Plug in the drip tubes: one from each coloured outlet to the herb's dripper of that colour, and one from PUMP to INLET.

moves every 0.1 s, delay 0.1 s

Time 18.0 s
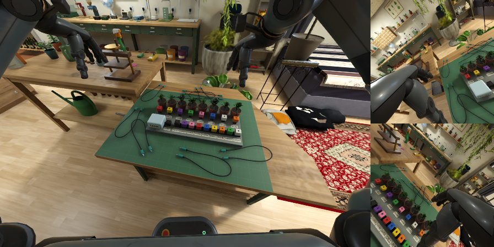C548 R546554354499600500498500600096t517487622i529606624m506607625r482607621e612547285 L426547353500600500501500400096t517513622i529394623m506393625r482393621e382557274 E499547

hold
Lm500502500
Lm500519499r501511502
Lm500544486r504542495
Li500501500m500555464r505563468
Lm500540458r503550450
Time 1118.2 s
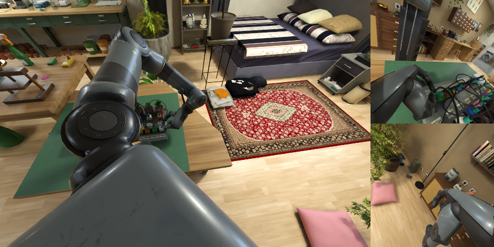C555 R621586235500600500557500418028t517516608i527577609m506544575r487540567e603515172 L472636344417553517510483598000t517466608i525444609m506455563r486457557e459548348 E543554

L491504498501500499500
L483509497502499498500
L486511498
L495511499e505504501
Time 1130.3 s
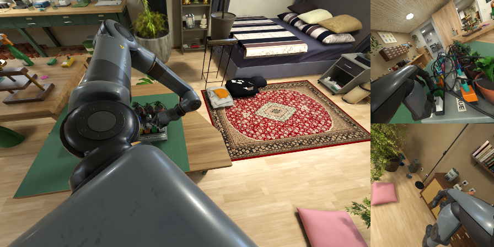C555 R621586235500600500557500418028t517516608i527577609m506544575r487540567e603515172 L467640344458591502578536551000t514465606i525445608m506456563r487458557e452544346 E543554

L501498500513489506500
L501498499513489506500
L502499499513489506500
L502499500513489506500
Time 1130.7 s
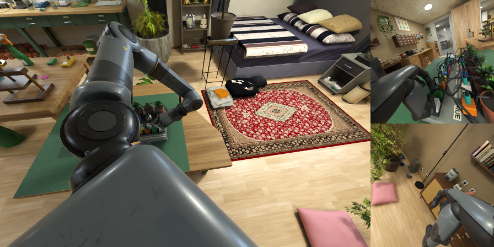C555 R621586235500600500557500418028t517516608i527577609m506544575r487540567e603515172 L467639344448585512565530570000t514465606i525445608m506456563r487458557e454545347 E543554

L502498500513488506500
L502498500513488506500
L502499500513489506500
L503499500513489506500
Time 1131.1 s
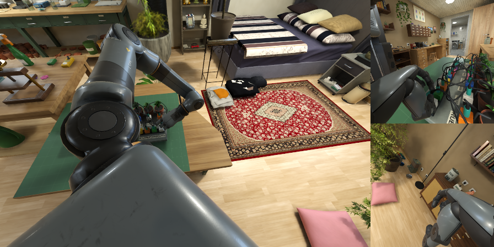C555 R621586235500600500557500418028t517516608i527577609m506544575r487540567e603515172 L468638345438576518549519585000t514465606i525445608m506456563r487458557e456546347 E543554

L503498500513489506500e507499501
L502498499513489506500
L502499499513489506500
L502499499513488506500
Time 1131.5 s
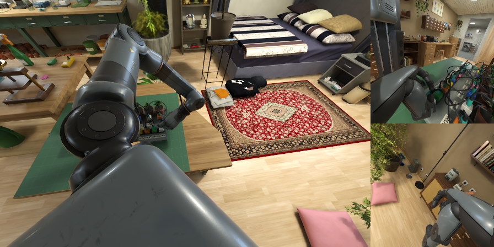C555 R621586235500600500557500418028t517516608i527577609m506544575r487540567e603515172 L469637345428566521533505594000t514465606i525445608m506456563r487458557e458547348 E543554

L502499498514488506500
L502500497513489506500
L502502495513489506500
L501502495511490505500
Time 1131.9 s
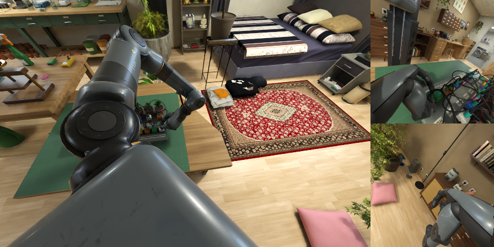C555 R621586235500600500557500418028t517516608i527577609m506544575r487540567e603515172 L469637344419554520516488598000t514465606i525445608m506456563r487458557e459547348 E543554

L500501497506495503500
hold
hold
L493502502505497501500
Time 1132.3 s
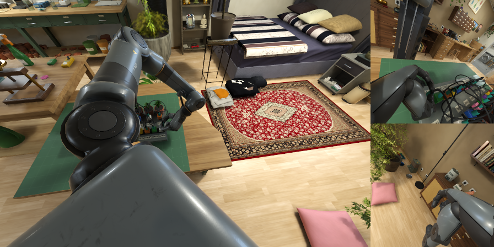C555 R621586235500600500557500418028t517516608i527577609m506544575r487540567e603515172 L469637342415550519510480597000t514465606i525445608m506456563r487458557e459548348 E543554

L487505503510495503500
L489506502508496503500
L496506501
L500504500
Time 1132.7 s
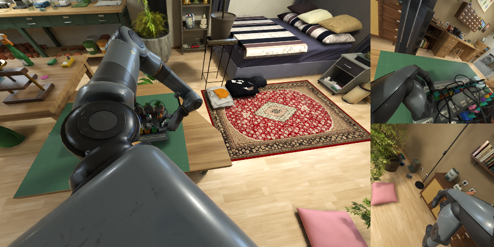C555 R621586235500600500557500418028t517516608i527577609m506544575r487540567e604515172 L466639343413545519506471595000t514465606i525445608m506456563r487458557e458548348 E543554

hold
hold
L500500500
Lt507484492i499515491m500499500r500499499
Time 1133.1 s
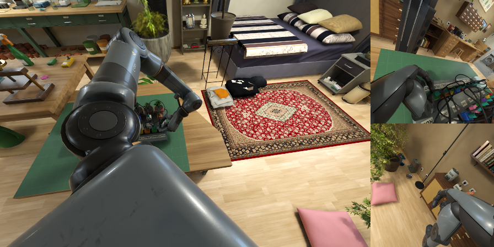C555 R621586235500600500557500418028t517516608i527577609m506544575r487540567e603515172 L466640343413545519506471595000t514465606i525445608m506456563r487458557e458548348 E543554

L500502500
L500503500
L500504500
L500504500
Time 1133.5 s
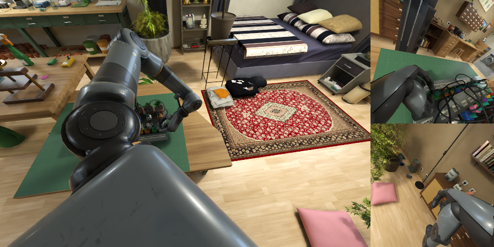C555 R621586235500600500557500418028t517516608i527577609m506544575r487540567e603515172 L466641343413545519506471595000t514465606i525446608m506455563r486457556e458549348 E543554

L500504500
L500505499
L499506499
L499507500
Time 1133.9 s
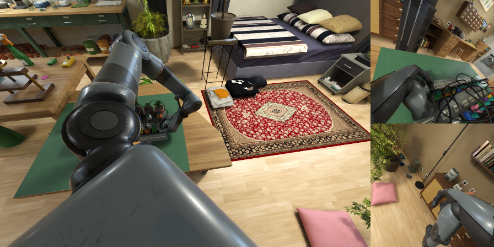C555 R621586235500600500557500418028t517516608i527577609m506544575r487540567e603515172 L466642343413545519506471595000t515465606i525446608m506455563r486457556e459550348 E543554

hold
hold
hold
L498506500t506480490i499518487
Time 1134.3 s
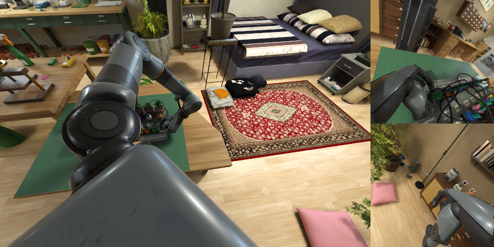C555 R621587235500600500557500418028t517516608i527577609m506544575r487540567e603515172 L466643343413545519506471595000t515465606i525446608m506455563r486457556e459550348 E543554

L498508500t506479489i499518486
L499510500t505479489
L499512501
Li499518487
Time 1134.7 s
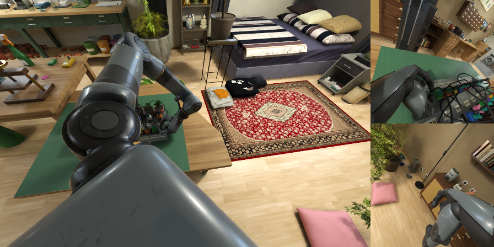C555 R621587235500600500557501418028t517516608i527577609m506544575r487540567e603515173 L466644344413545519506470595000t516466606i525446608m506455563r486457556e460552349 E543554

hold
L499507500
hold
L499506500t504484493i499514491
